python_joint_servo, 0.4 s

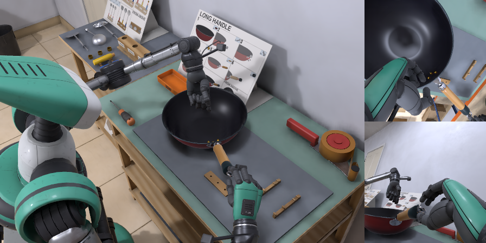R joints 30 35 11 97 132 -66 -48, 548 -229 170, 17 93 -31, 43 22 88, 23, tips 15 28 124, 24 66 125, 6 66 125, -10 40 66, -21 39 60. L joints 95 31 -51 80 96 -98 123, 599 38 186, -18 -91 -37, -19 -34 92, 5, tips 18 -32 107, 18 -62 108, 6 -44 74, -10 -41 66, -21 -39 60. Torso joints 109. Base. Camera 262 -768 952, 21 70 -68, 93 -36 -8
right.servo_j([0.531, 0.614, 0.192, 1.702, 2.305, -1.159, -0.835])
right.gripper.move(0.023)
right.move_thumb(0.015, 0.028, 0.124)
right.move_index(0.024, 0.066, 0.125)
right.move_middle(0.006, 0.066, 0.125)
right.move_ring(-0.010, 0.040, 0.066)
right.move_little(-0.021, 0.039, 0.060)
left.servo_j([1.664, 0.543, -0.891, 1.404, 1.681, -1.704, 2.150])
left.gripper.move(0.005)
left.move_thumb(0.018, -0.032, 0.107)
left.move_index(0.018, -0.062, 0.108)
left.move_middle(0.006, -0.044, 0.074)
left.move_ring(-0.010, -0.041, 0.066)
left.move_little(-0.021, -0.039, 0.060)
torso.move(0.109)
base.move(0.000, 0.000, 0.000)

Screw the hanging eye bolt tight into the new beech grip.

right.gripper.move(0.007)
right.move_thumb(0.015, 0.036, 0.124)
right.move_index(0.024, 0.056, 0.126)
right.move_middle(0.007, 0.056, 0.126)
right.move_little(-0.022, 0.039, 0.059)
left.move_index(0.018, -0.061, 0.108)
left.move_middle(0.006, -0.043, 0.074)
left.move_ring(-0.010, -0.040, 0.066)
